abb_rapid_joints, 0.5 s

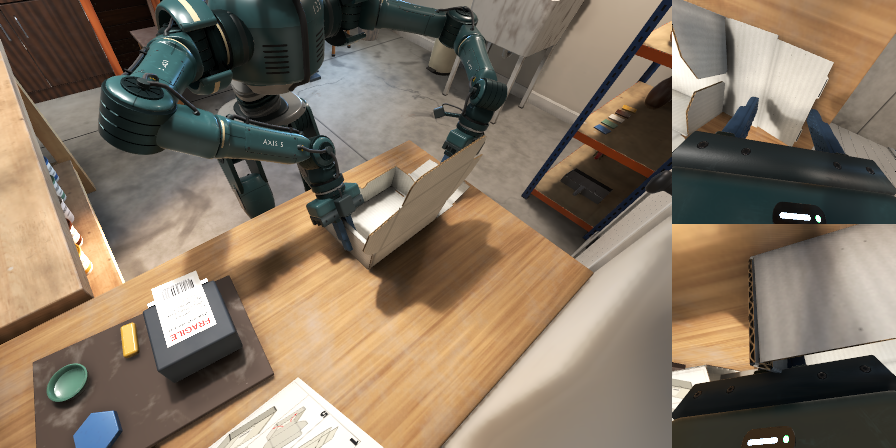R joints 103 39 -125 118 45 -61 100, 502 -161 29, 60 -2 -80, 4 100 0, 9. L joints 83 45 -90 90 -83 74 -135, 508 183 39, 1 -28 -96, -3 96 -28, 69. Torso joints 375. Base. Camera 763 -486 610, -43 45 -78, 67 74 5
T_ROB_R: MoveAbsJ [103.3,38.7,-124.7,117.8,45.1,-61.2,99.6], vmax, fine, tool0;
T_ROB_R: g_MoveTo 8.7;
T_ROB_L: MoveAbsJ [83.4,45.4,-89.8,90.0,-83.3,74.1,-135.2], vmax, fine, tool0;
T_ROB_L: g_MoveTo 68.8;
Set_torso [374.8];
Set_base [0.0,0.0,0.0];

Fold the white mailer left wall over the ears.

T_ROB_R: MoveAbsJ [102.3,38.6,-125.0,117.9,42.5,-61.2,101.2], vmax, fine, tool0;
T_ROB_R: g_MoveTo 0.0;
T_ROB_L: MoveAbsJ [83.3,48.5,-85.4,94.2,-78.3,68.5,-128.6], vmax, fine, tool0;
T_ROB_L: g_MoveTo 44.0;
